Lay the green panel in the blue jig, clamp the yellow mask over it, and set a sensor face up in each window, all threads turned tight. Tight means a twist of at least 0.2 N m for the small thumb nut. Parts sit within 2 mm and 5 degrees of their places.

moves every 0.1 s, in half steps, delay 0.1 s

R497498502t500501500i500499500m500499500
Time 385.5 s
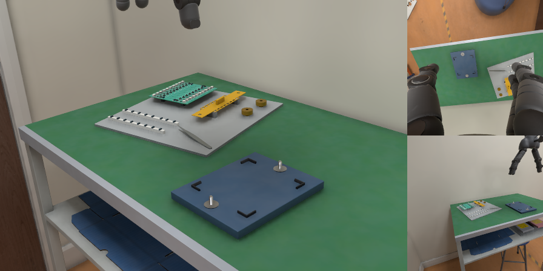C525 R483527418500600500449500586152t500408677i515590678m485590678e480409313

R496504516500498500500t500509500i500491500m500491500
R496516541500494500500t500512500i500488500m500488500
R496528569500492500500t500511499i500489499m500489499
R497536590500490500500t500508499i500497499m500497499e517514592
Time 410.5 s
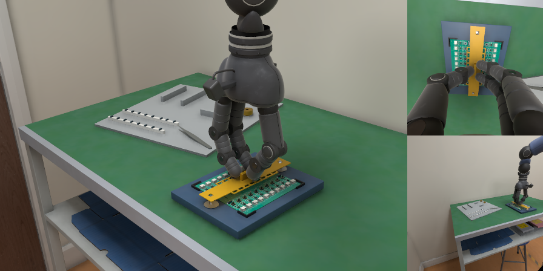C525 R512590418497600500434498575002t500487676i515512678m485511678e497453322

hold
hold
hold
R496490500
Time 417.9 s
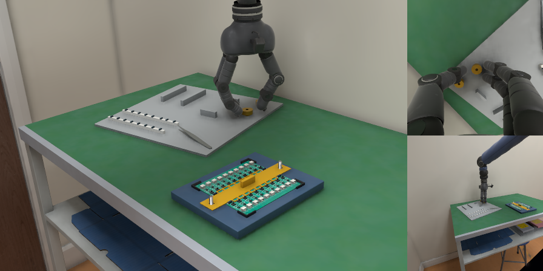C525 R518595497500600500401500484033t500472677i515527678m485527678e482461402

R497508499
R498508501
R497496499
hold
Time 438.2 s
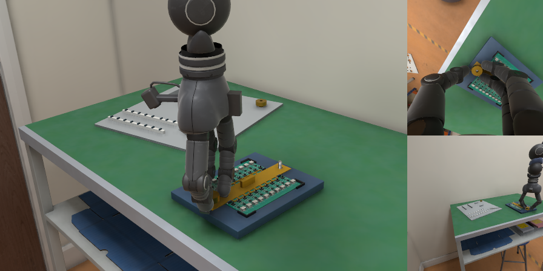C525 R498593404500600500519500598023t500476677i515523678m485522678e495467303

R501496502500402500500
R501496502500402500500
R498496501500402500500e500486507
R499496503500402500500e500496504
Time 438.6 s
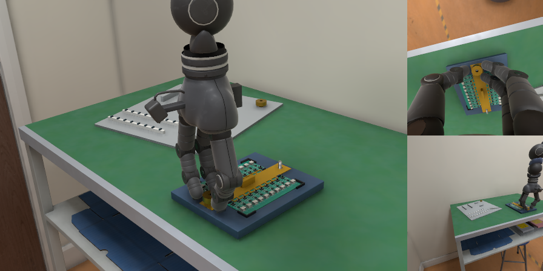C525 R499592404500600500443500582024t500476677i515523678m485523679e495463304

R499496503500404500500
R499498503500404500500
R498498504500402500500e501488513
R499496505500398500500
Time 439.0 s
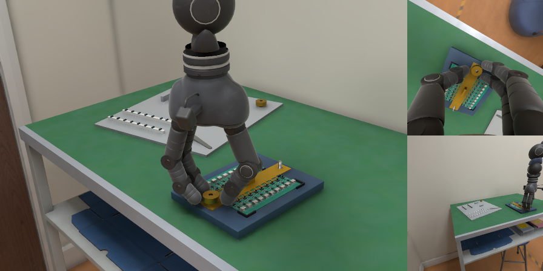C525 R499592404500600500406500534024t500476677i515523678m485523679e495462305

R499496505500398500500e501482513
R497498502500398500500
R497496502500398500500
R497496502500396500500e500484512
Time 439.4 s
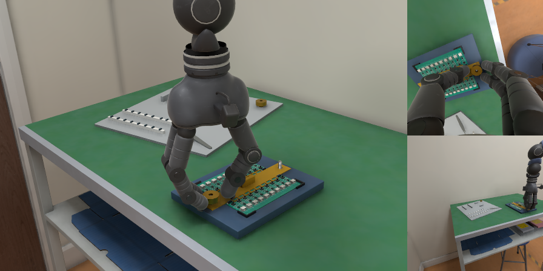C525 R499592405500600500407500463024t500476676i515523678m485523679e495458308

R495496503500398500500
R495498503500398500500e500480512
R494496501500398500500
R494496501500396500500e499478510
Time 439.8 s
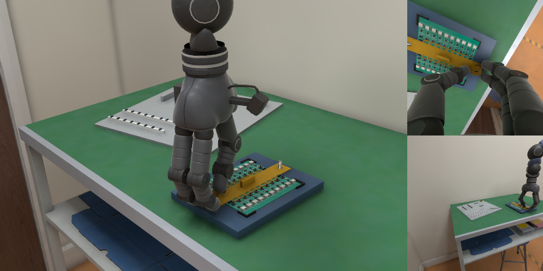C525 R498592405500600500466500406024t500476676i515523678m485523679e495452311

R494498501500396500500
R496496500500398500500e498478508
R495498499500398500500
R495496499500398500500e497480511
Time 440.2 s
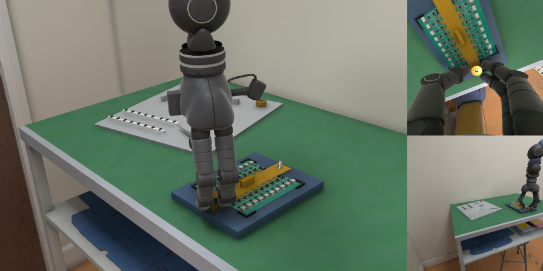C525 R498592406501600500538500408024t500476676i515523678m485523679e494448314

R495496499500396500500
R496496498500398500500e496478514
R496496498500398500500
R497496499498426501500
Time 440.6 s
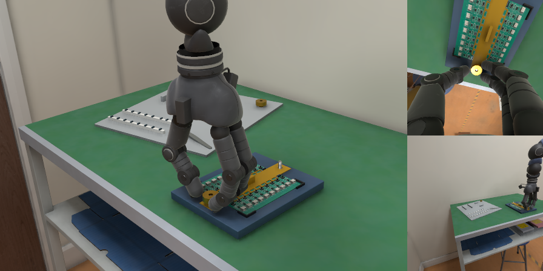C525 R497592405501600500586499450024t500476676i515523678m485523679e494444315

hold
R498498501500494500500
hold
R497496499t500501500i500498499m500497499
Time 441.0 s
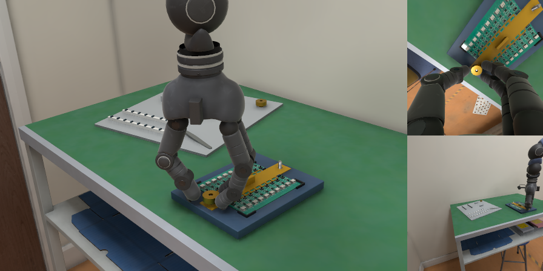C525 R497592405501600500598499481024t500476676i515523678m485523679e493441317

Rt500505500i500494499m500494499
R498496501500502500500i500495500e503518489
Rt500505500i500496500m500495500e504528484
R497498499500504500500t500501500i500501500m500501500e504530484
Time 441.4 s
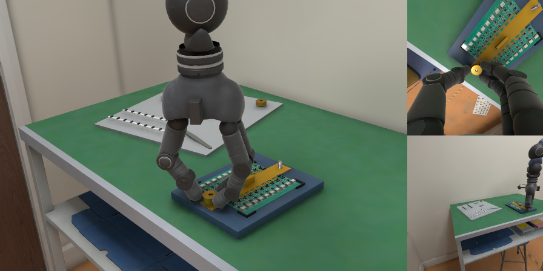C525 R497592405501600500598499480017t500480676i515519678m485519678e493442316

R497498499500504500500t500503499i500498499m500499499e504528486
R497498502500508500500t500505497i500496498m500497498e504530486
R497498502500532500500m500496499e504542479
R499498503500562500500t500504499i500496499
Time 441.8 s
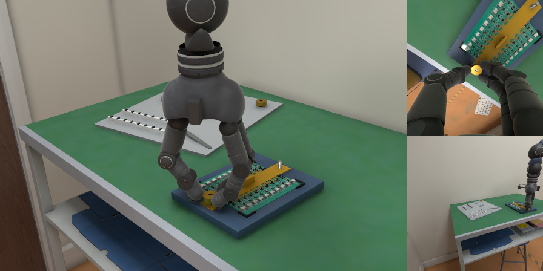C525 R497592405500600500597500477015t500481676i515519678m485518677e494447313

R499498503500584500500i500496499
R499498503499596498500t500504499i500496499m500497499
R499498503499600498500t500506498m500496499
R501498502499600498500i500496499e502522492
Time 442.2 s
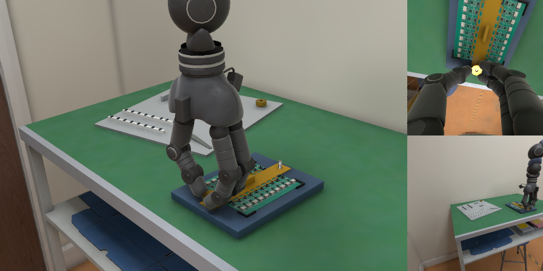C525 R497592405500600500571500429013t500482676i515517677m485517677e495454310

R501498502500600500500t500506498i500495499
R500498500500602500500m500496499
R500498500499602498500m500495499e501522490
R500498500499600498500
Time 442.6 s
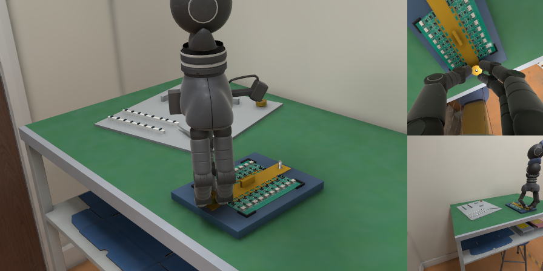C525 R498592406500600500505500400012t500482676i515517678m485516677e495459308

R500498500499600498500e500518493
R502498499500602500500
R501498497500600500500e499508491
R501498497499596498500e500502500
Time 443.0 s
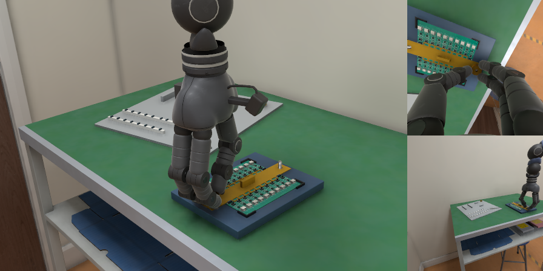C525 R498592405500600500437500422012t500482676i515517678m485516678e495462306

R499498498499594498500
R499500498499596498500e500518488
R498498497500600500500
R498498497500600500500
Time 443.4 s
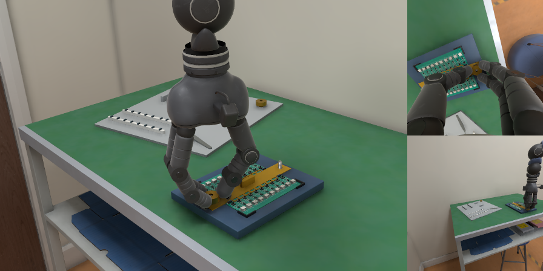C525 R499592405500600500402500480012t500482676i515517678m485516678e495464305

R498500497500602500500e499520494
R496498498499600498500
R496498498499600498500
R496498498500602500500e498518489
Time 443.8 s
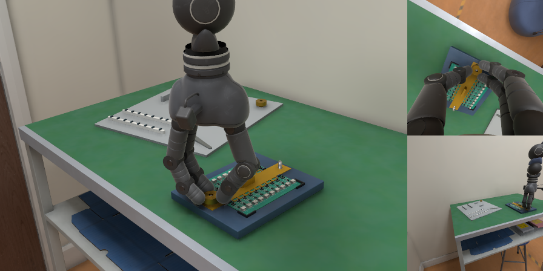C525 R499592404500600500419500558012t500483676i515517678m485516678e495468303

R495498499500602500500
R495498499500602500500
R495498499500600500500
R493498500500602500500
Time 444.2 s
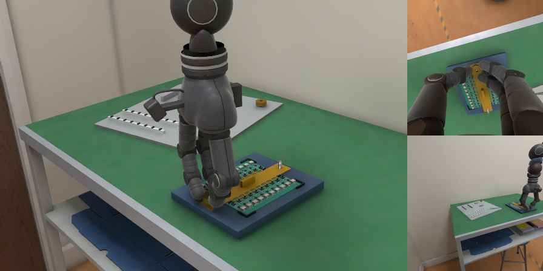C525 R498592404500600500470500595012t500483676i515517678m485516678e494471302

R494498501499602498500
R494498501499600498500
R494500501500596500500
R495498503500598500500e500500500
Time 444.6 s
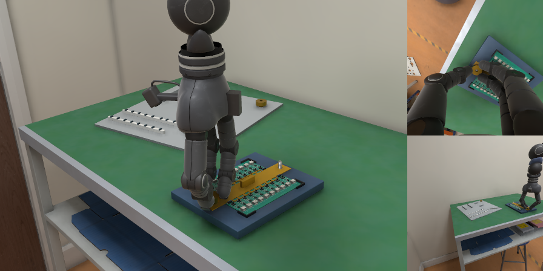C525 R498592404501600500541500591012t500483676i515517678m485517678e494476301

R495498503500600500500
R495498503500588500500
R497498502500552500500
hold
